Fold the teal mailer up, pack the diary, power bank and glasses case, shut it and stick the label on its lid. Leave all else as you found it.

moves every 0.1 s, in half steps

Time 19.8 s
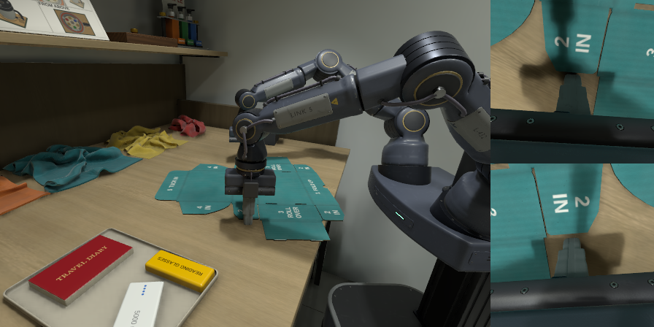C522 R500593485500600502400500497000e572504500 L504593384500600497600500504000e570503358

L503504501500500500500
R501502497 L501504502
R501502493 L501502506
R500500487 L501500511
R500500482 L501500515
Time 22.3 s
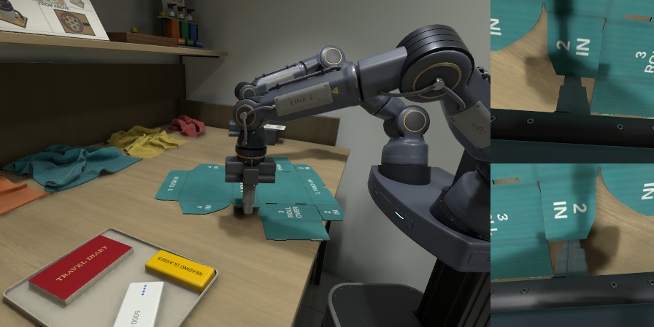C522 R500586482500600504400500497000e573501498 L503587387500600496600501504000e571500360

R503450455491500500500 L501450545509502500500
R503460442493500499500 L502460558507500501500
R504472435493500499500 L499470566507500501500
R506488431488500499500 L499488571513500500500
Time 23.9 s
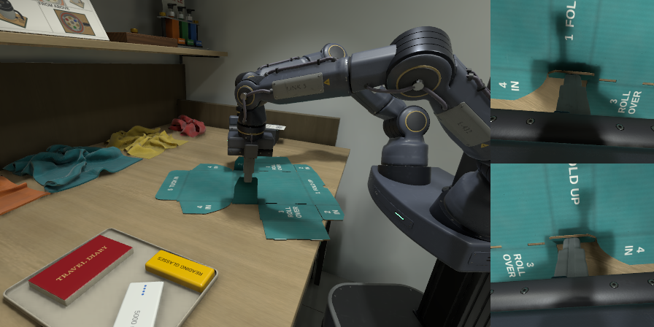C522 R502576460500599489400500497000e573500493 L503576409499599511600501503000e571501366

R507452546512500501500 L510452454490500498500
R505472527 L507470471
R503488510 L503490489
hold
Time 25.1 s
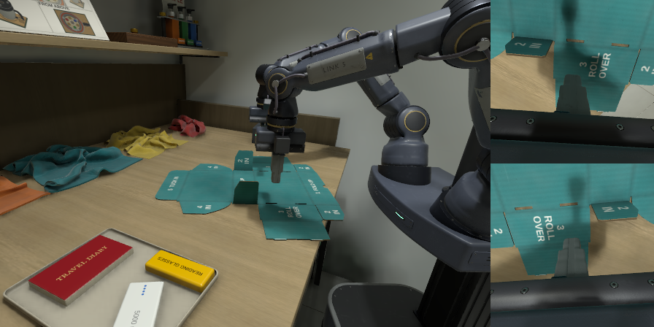C522 R521572474499600500400499496000e587487500 L523572397499600500600501503000e583487358

R610516545 L613516460
R607516543502500499500 L610518464497500499500
R608518542504500498500 L613518465
R606522541 L608522465497500499500
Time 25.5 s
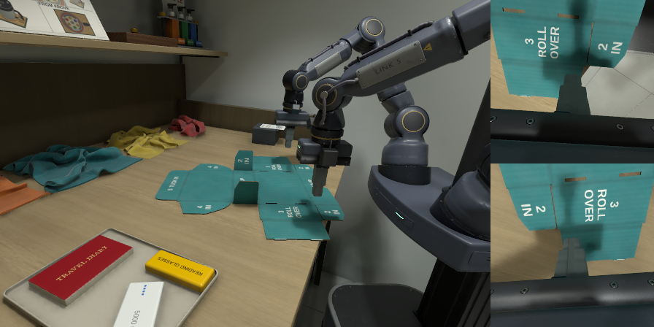C522 R544576483499600502400499497000e605477506 L547576389499600498600501503000e599477350

R581550534 L584550471
R550572521 L553572481
R523552508 L523552492
R511518503 L510518497
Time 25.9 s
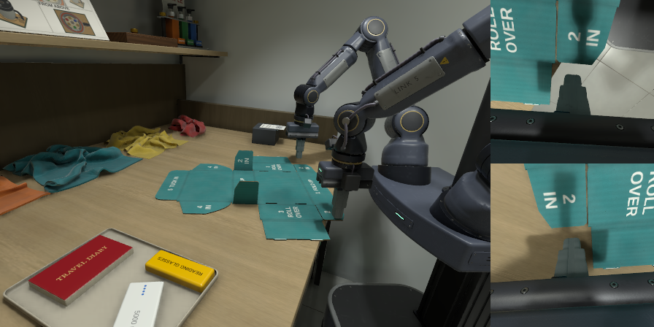C522 R553587487500600502400500497000e608476508 L557587385500600497600500504000e602476349

L504498500
hold
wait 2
L500498500
hold
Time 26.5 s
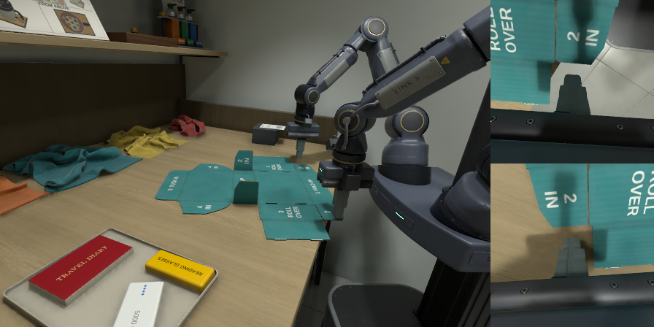C522 R554587488500600502400500497000e609476508 L557587385500600497600501503000e602476349

L500498500
R502498499
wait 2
R504518498 L505518504
R505534497 L506534508
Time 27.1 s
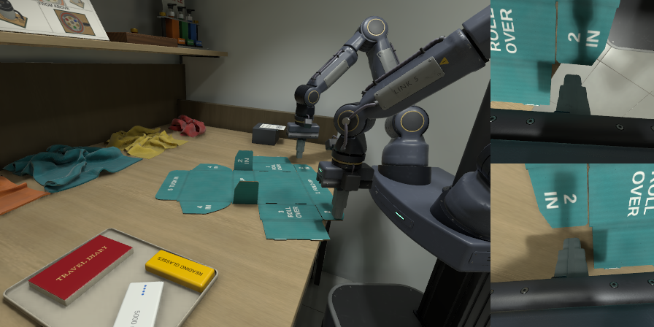C522 R554588487500600502400500496000e608477508 L557588386499600497600501503000e601477349

R504530498 L505530504499500498500
R504516498 L503516501
R503506494 L503506505
R503500489 L501502511
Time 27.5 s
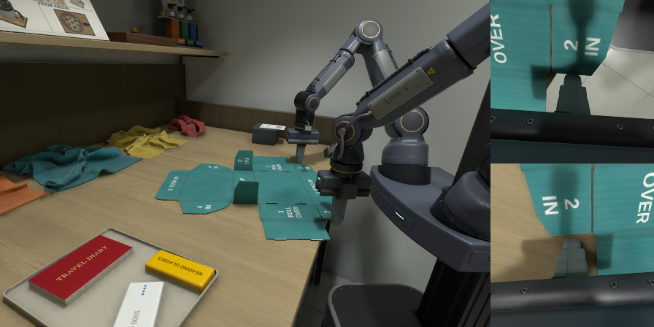C522 R554593487500600502400500497000e605478508 L557593387500600497600500503000e597478351

R502502487 L501500511
R502500487503500501500 L500498509
R502494487507500501500 L500492509494500501500
R502486487513500500500 L501484511487502500500
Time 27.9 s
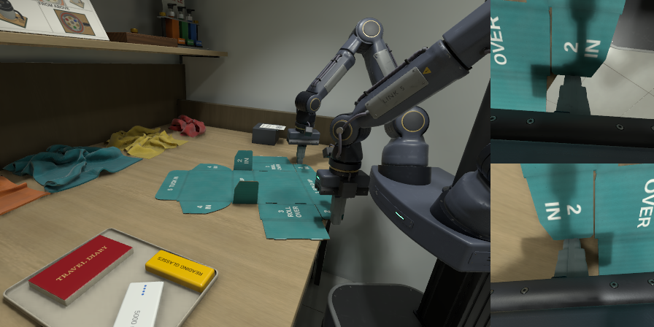C522 R554592486500600506400500497000e604478506 L557593387500600494600500504000e596478353

R500478487523500501500 L500476513477502499500
R500474484533500503500 L501472515468500499500
R501472481535498502500 L500472518466500500500
R501476481528498501500 L500476518473500501500
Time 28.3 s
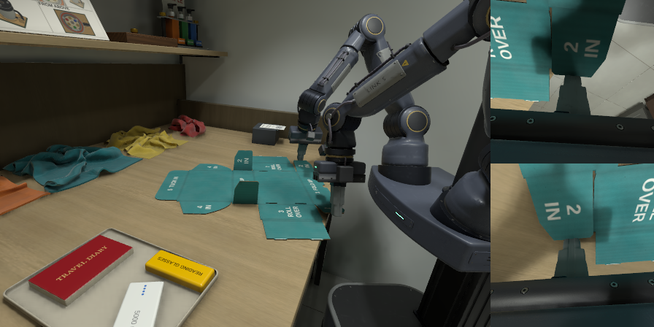C522 R554587485499595531400500497000e601476498 L557587388502595469600500504000e594478363

R502490492503500501500 L500488509496502502500
R502506504477500499500 L500506496522502502500
R500522509465500498500 L502524490535500502500
R500530509464500501500 L503532489537500501500
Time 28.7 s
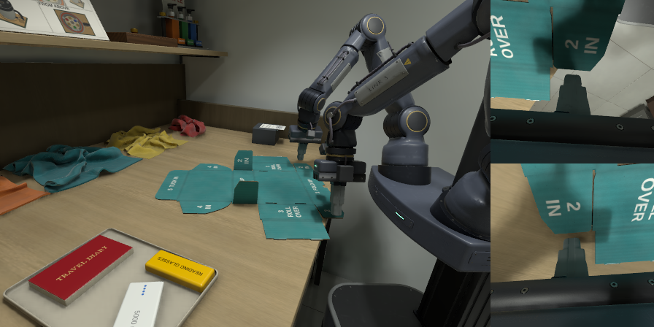C522 R554587486500597526400500497000e603476501 L557587388501596474600500503000e595477359

R500524504469500501500 L502526495530500502500
R500514500478500501500 L502514499523500501500
R502508495487500500500 L503506505516500500500
R503502489493500499500 L502502508
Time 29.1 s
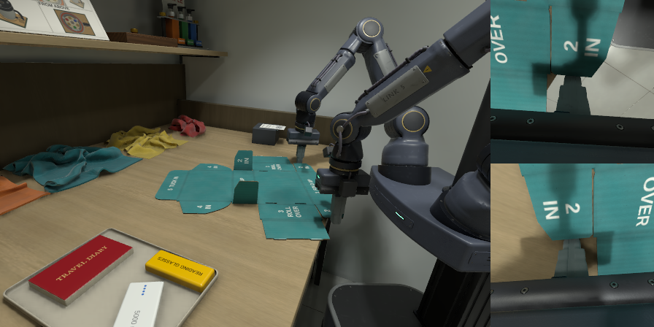C522 R554593486499600505400500497000e604478506 L557592387500600495600500503000e597478352

R502492490 L502492508503500501500
R502482487 L501482511
R502468483 L500470516
R503460476496500500500 L499458523504500500500
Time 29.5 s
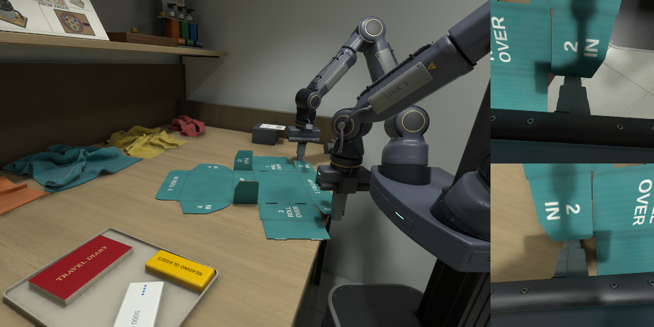C522 R554589485500600505400500497000e606477506 L557589388500600495600500504000e599477352

R503452467493500499500 L500450534507500501500
R503452455491498500500 L499452546507500501500
R505460441491498500500 L500460559507502501500
R505472436493500499500 L500472564507500501500
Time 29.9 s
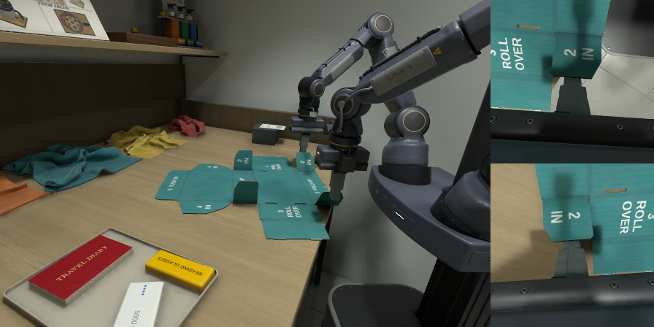C522 R554580479499600501400499496000e611474505 L557580395500600499600500503000e602475352

R504488430488500499500 L500488568513500500500
R505504425481500499500 L498502573521500500500
R506520431479500500500 L498520569522500502500
R505534436479500500500 L500534564519500501500
